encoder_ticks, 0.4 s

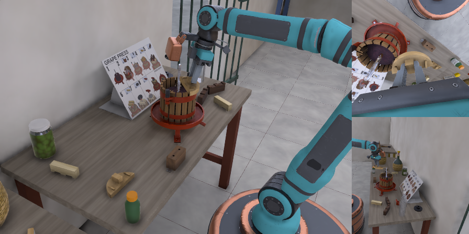R joints -8 -21 116 12 78 -58, 461 101 290, 10 22 -97, -90 43 0, 21. Camera -298 899 837, 61 -58 -55, -67 -74 4
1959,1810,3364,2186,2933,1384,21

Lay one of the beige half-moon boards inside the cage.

2008,1830,3347,2118,2870,1743,0
